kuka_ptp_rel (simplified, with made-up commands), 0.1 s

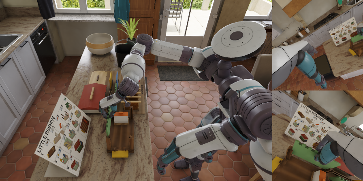R joints 118 23 -98 99 59 -82 89, 769 54 1163, 6 0 -100, 99 -15 6, 3, tips 22 45 153, 30 67 155, 6 69 154. L joints 118 80 -50 101 88 -105 20, 526 543 1492, 0 0 -100, -100 0 0, 119, tips 21 14 152, 30 -130 154, 6 -130 154. Torso joints 520. Base. Camera 712 767 1986, -12 -74 -66, -99 14 2

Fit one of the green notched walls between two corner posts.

R: PTP_REL {A1 -1.08, A2 -0.05, A3 -0.57, A4 0.02, A5 -1.11, A6 0.56, A7 0.63}
R: GRIP(0.6)
L: PTP_REL {A1 -0.14, A2 0.04, A3 -0.08, A4 0.05, A5 0.00, A6 0.11, A7 0.01}
